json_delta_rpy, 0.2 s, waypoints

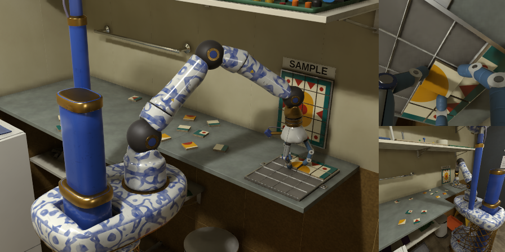R 542 -253 25, 9 -7 -99, 99 8 8, 51, tips 0 -30 146, 31 17 146, -31 17 146. Base. Camera -816 -1154 838, 63 67 -39, 73 -68 1

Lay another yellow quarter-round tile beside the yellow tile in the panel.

{"arm": {"position": {"x": -2.7, "y": 2.6, "z": -1.0}, "rotation": {"roll": 0.1, "pitch": 0.1, "yaw": 0.0}, "grip": 0.25, "thumb": {"thumb_x": 0.0, "thumb_y": 1.5, "thumb_z": -0.5}, "index": {"index_x": -5.5, "index_y": -2.0, "index_z": -1.0}, "middle": {"middle_x": 5.5, "middle_y": -1.5, "middle_z": -0.9}}}
